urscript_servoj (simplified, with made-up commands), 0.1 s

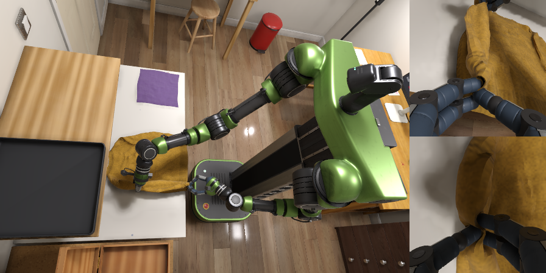R joints -24 34 64 41 -74 108, 648 112 870, 13 11 -98, 1 -99 -11, 0, tips 0 -5 141, 12 7 145, -12 9 145. L joints -7 -40 121 81 -40 34, 390 109 857, 85 -13 -51, 1 -96 27, 0, tips 0 4 141, 12 -5 144, -12 -4 144. Torso joints 616. Base. Camera 629 365 2041, -24 -40 -89, -97 3 25
right: servoj([-0.4153, 0.5997, 1.1203, 0.7070, -1.2931, 1.8828])
right: rq_move(255)
right: set_thumb([0.000, -0.005, 0.141])
right: set_index([0.012, 0.007, 0.145])
right: set_middle([-0.012, 0.009, 0.145])
left: servoj([-0.1233, -0.6977, 2.1051, 1.4158, -0.6984, 0.5913])
left: rq_move(255)
left: set_thumb([0.000, 0.004, 0.141])
left: set_index([0.012, -0.005, 0.144])
left: set_middle([-0.012, -0.004, 0.144])
set_torso([0.616])
set_base([0.000, 0.000, 0.0000])

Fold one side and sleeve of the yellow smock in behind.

right: servoj([-0.3875, 0.5673, 1.1743, 0.7498, -1.3039, 1.8620])
right: set_thumb([0.000, 0.013, 0.130])
right: set_index([0.012, -0.011, 0.136])
right: set_middle([-0.012, -0.009, 0.136])
left: servoj([-0.1572, -0.6877, 2.1315, 1.2738, -0.7315, 0.6233])
left: set_thumb([0.000, -0.015, 0.130])
left: set_index([0.012, 0.012, 0.135])
left: set_middle([-0.012, 0.012, 0.135])
